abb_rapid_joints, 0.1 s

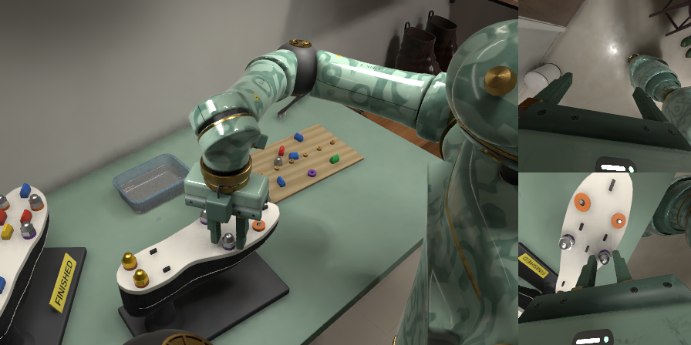R joints 99 22 -77 109 -134 128 134, 433 -52 186, -1 0 -100, -100 4 1, 30. L joints 126 13 70 109 23 116 14, 202 580 300, 0 0 -100, 0 -100 0, 110. Torso joints 258. Base. Camera 273 466 787, 16 -74 -66, -97 -23 2
T_ROB_R: MoveAbsJ [98.7,22.0,-76.6,108.8,-133.5,128.1,133.6], vmax, fine, tool0;
T_ROB_R: g_MoveTo 29.7;
T_ROB_L: MoveAbsJ [126.2,12.7,69.6,109.2,23.4,116.0,13.9], vmax, fine, tool0;
T_ROB_L: g_MoveTo 110.0;
Set_torso [258.4];
Set_base [0.0,0.0,0.0];

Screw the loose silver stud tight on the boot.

T_ROB_R: MoveAbsJ [102.0,22.8,-80.2,109.2,-128.2,122.6,108.4], vmax, fine, tool0;
Set_base [-0.1,-0.1,0.0];
